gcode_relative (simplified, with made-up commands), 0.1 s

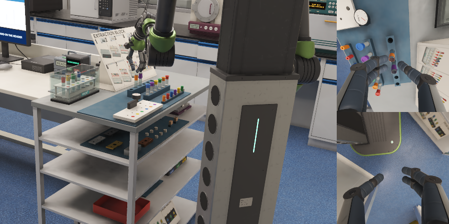R 151 -224 713, 0 0 -100, 100 0 0, 39, tips 0 -29 145, 12 28 147, -12 28 147. L 609 185 995, 0 0 -100, 85 53 0, 20, tips 0 19 146, 12 -18 147, -12 -18 147. Base. Camera -1176 649 1435, 89 -32 -33, -31 -95 7

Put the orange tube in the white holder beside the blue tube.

T1 G91 G1 X0.0 Y0.0 Z0.0 A0.0 B0.0 C0.0 S39.6
T2 G91 G1 X0.0 Y0.9 Z-7.9 A0.0 B0.0 C0.0 S20.5
